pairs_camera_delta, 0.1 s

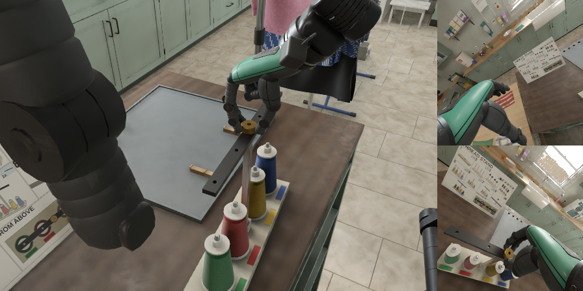R 49 -33 597, -2 80 60, -85 -33 42, 17, tips 12 31 124, 26 61 126, 6 65 125, -10 42 56, -22 42 51. L -79 -1 95, 1 79 61, 94 20 -27, 96, tips 15 12 123, 21 -106 124, 4 -106 125, -13 -107 122, -28 -104 102. Base. Camera 621, -1 -79 -62

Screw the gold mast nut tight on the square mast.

R: position x=+1 y=-1 z=+1 rotation rx=+0.0 ry=+0.2 rz=+0.0 grip=+3 thumb thumb_x=+1 thumb_y=-2 thumb_z=+0 index index_x=-1 index_y=+1 index_z=+0 middle middle_x=+0 middle_y=+2 middle_z=+0 ring ring_x=+0 ring_y=+0 ring_z=+1 little little_x=+1 little_y=-1 little_z=+1 | L: position x=+1 y=-1 z=+0
